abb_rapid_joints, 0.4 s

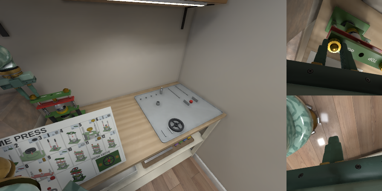R joints -5 12 -26 38 -3 -16 -3, 151 -289 466, 19 -5 -98, 66 -73 17, 0. L joints 56 86 -32 55 124 -130 -108, 317 732 1101, 0 0 -100, 85 -52 0, 26. Torso joints 373. Base. Head 20 38. Camera 136 30 1422, 74 27 -62, 34 -94 0
T_ROB_R: MoveAbsJ [-5.3,12.0,-26.1,37.6,-3.5,-16.4,-2.8], vmax, fine, tool0;
T_ROB_R: g_MoveTo 0.0;
T_ROB_L: MoveAbsJ [55.6,86.0,-31.8,55.1,124.2,-130.2,-108.1], vmax, fine, tool0;
T_ROB_L: g_MoveTo 26.4;
Set_torso [372.9];
Set_base [0.0,0.0,0.0];
Set_head [20.0,37.9];

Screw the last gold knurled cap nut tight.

T_ROB_R: MoveAbsJ [-5.8,12.4,-26.3,39.0,-3.1,-17.2,-2.5], vmax, fine, tool0;
T_ROB_L: MoveAbsJ [60.4,86.1,-36.9,55.0,124.7,-130.6,-162.6], vmax, fine, tool0;
T_ROB_L: g_MoveTo 17.4;
Set_torso [371.3];
Set_base [-0.1,0.1,0.0];
